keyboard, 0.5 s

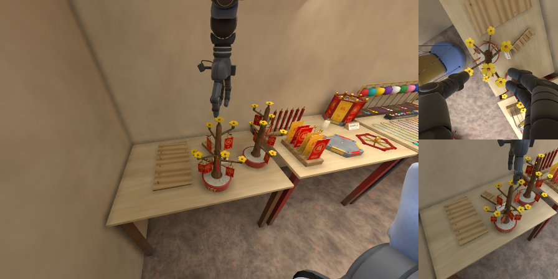R 43 237 536, 0 100 0, 32 0 95, 79, tips 0 -52 176, 15 50 178, -15 50 178. Base. Head -12 37. Camera 727, 0 60 80, 100 0 0

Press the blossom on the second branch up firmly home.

> a21 f13 s68 e35 x16 thumb 0 9 0 index 0 -9 0 middle 0 -9 0
